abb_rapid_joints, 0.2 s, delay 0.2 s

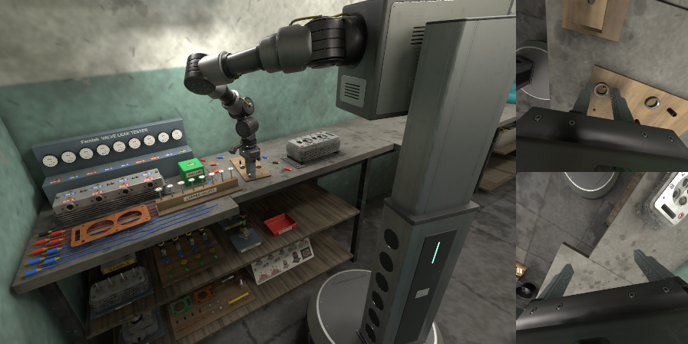R joints 123 35 -127 123 -62 14 -158, 450 -260 1103, 0 0 -100, 48 88 0, 110. L joints 77 57 -120 106 -52 -17 59, 393 412 827, 0 0 -100, 97 25 0, 34. Torso joints 838. Base. Camera -598 597 1341, 87 -19 -45, -24 -97 -6
T_ROB_R: MoveAbsJ [123.0,34.8,-126.7,123.3,-62.0,13.8,-158.4], vmax, fine, tool0;
T_ROB_R: g_MoveTo 110.0;
T_ROB_L: MoveAbsJ [77.0,57.0,-120.1,105.6,-51.9,-17.1,59.1], vmax, fine, tool0;
T_ROB_L: g_MoveTo 34.3;
Set_torso [838.0];
Set_base [0.0,0.0,0.0];

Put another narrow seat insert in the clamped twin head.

T_ROB_L: MoveAbsJ [76.9,57.4,-120.0,105.6,-51.3,-16.9,58.6], vmax, fine, tool0;
T_ROB_L: g_MoveTo 19.3;
Set_base [0.1,0.0,0.0];
